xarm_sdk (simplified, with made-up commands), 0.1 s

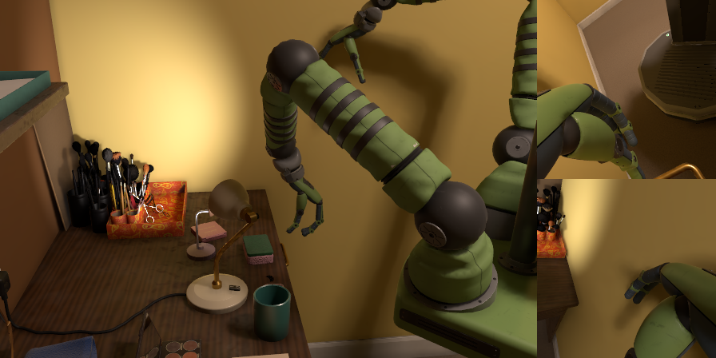R 562 -220 494, 0 0 -100, 100 0 0, 118, tips 15 -28 141, 23 110 144, 6 110 144. L 531 22 107, 17 17 -97, 69 68 24, 27, tips 15 -20 147, 23 -62 144, 6 -62 144. Camera -180 1053 765, 58 -73 -38, -78 -62 1
right.set_servo_cartesian([561.9, -220.1, 493.7, -179.9, 0.0, 90.0])
right.set_gripper_position(850)
right.move_thumb(15.1, -27.7, 140.8)
right.move_index(23.2, 110.2, 143.8)
right.move_middle(6.2, 110.4, 143.8)
left.set_servo_cartesian([530.8, 21.7, 106.7, 165.9, 0.1, 134.8])
left.set_gripper_position(195)
left.move_thumb(15.0, -19.9, 146.9)
left.move_index(23.2, -61.8, 143.8)
left.move_middle(5.9, -62.2, 143.5)

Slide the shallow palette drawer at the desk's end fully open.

right.set_servo_cartesian([561.9, -219.8, 493.7, -179.9, 0.0, 90.0])
left.set_servo_cartesian([531.1, 22.8, 104.9, 165.9, 0.1, 134.8])
left.set_gripper_position(193)
left.move_thumb(14.3, -19.5, 146.7)
left.move_index(22.8, -61.8, 144.2)
left.move_middle(5.9, -62.3, 143.5)
